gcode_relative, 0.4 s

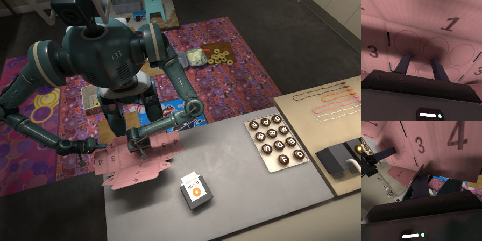R 274 -147 36, -11 74 -67, -6 -67 -74, 0. L 342 37 15, 0 0 -100, 2 -100 0, 53. Base. Camera 703 184 946, -47 9 -88, 23 97 -2

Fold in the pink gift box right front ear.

T1 G91 G1 X16.8 Y50.2 Z7.6 A-1.8 B-5.2 C0.4 S0.9
T2 G91 G1 X0.0 Y0.0 Z0.0 A0.0 B0.0 C0.0 S54.2
